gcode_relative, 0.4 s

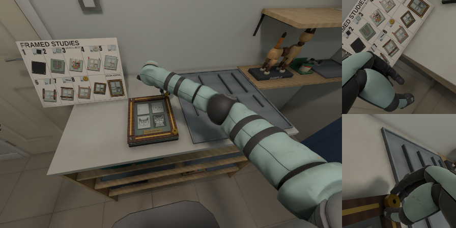R 653 -106 58, 0 -2 -100, 65 -76 2, 20, tips 13 23 105, 20 56 105, 5 54 105. L 436 443 177, 0 0 -100, -97 25 0, 11, tips 13 -23 104, 13 -56 105, 6 -36 62. Base. Head -12 42. Camera 140 -15 513, 63 -15 -76, -20 -98 3

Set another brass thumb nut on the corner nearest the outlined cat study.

T1 G91 G1 X-1.4 Y-1.4 Z12.3 A0.0 B-0.1 C1.7 S33.8
T1 M100 (thumb) -0.1 -6.5 0.1
T1 M100 (index) 0.2 7.7 0.2
T1 M100 (middle) -0.1 8.8 0.2
T2 G91 G1 X0.2 Y0.3 Z-0.2 A0.0 B0.0 C0.0 S10.3
